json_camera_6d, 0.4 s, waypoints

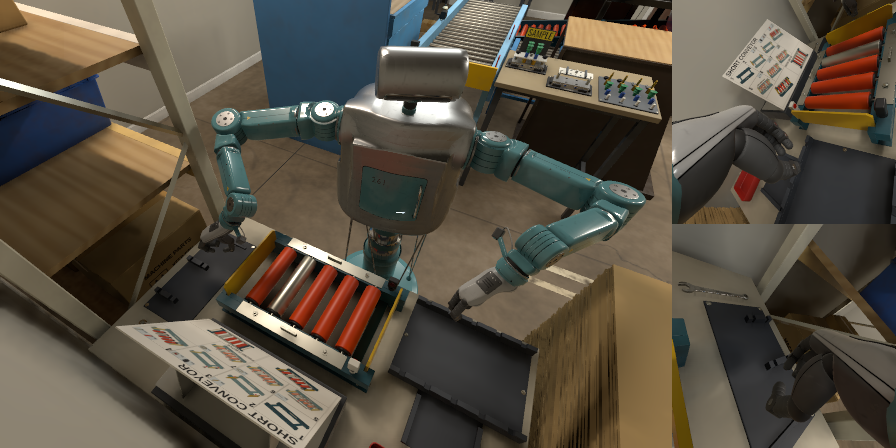R -373 90 1033, -2 65 76, -100 3 -5, 13, tips 17 27 106, 17 67 108, 6 44 75. L 296 197 751, -2 65 76, 89 -33 31, 20, tips 15 -29 125, 21 -64 125, 4 -64 125. Base. Camera 941, 1 -65 -76
{"right": {"position": [-0.373, 0.090, 1.033], "rotation": [0.054, 0.756, -0.653, -0.998, 0.027, -0.051], "gripper": 0.013, "thumb": [0.017, 0.027, 0.106], "index": [0.017, 0.067, 0.108], "middle": [0.006, 0.044, 0.075]}, "left": {"position": [0.296, 0.197, 0.751], "rotation": [-0.453, -0.682, 0.574, 0.891, -0.332, 0.309], "gripper": 0.020, "thumb": [0.015, -0.029, 0.125], "index": [0.021, -0.064, 0.125], "middle": [0.004, -0.064, 0.125]}, "base": [0.000, 0.000, 0.000]}

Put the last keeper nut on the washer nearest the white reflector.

{"right": {"position": [-0.414, 0.069, 1.098], "rotation": [-0.258, 0.728, -0.635, -0.966, -0.210, 0.153], "gripper": 0.013, "thumb": [0.017, 0.028, 0.106], "index": [0.017, 0.066, 0.108], "middle": [0.006, 0.044, 0.075]}, "left": {"position": [0.296, 0.197, 0.751], "rotation": [-0.453, -0.682, 0.574, 0.891, -0.332, 0.309], "gripper": 0.020, "thumb": [0.015, -0.029, 0.124], "index": [0.021, -0.064, 0.125], "middle": [0.004, -0.064, 0.125]}, "base": [0.000, 0.000, 0.000]}
